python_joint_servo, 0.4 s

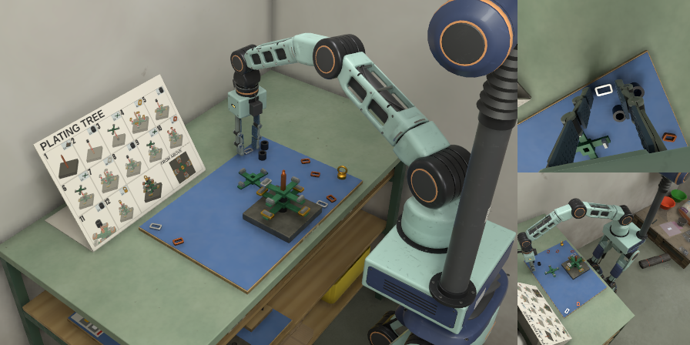R joints 19 65 9 54 -10 61 5, 673 -168 39, 1 0 -100, -26 -97 0, 42. Torso joints 378. Base. Camera -315 1052 1156, 48 -62 -61, -79 -61 0
arm.servo_j([0.329, 1.130, 0.162, 0.947, -0.166, 1.070, 0.085])
arm.gripper.move(0.042)
torso.move(0.378)
base.move(0.000, 0.000, 0.000)

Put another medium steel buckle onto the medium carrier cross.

arm.servo_j([0.327, 1.142, 0.161, 0.937, -0.167, 1.071, 0.082])
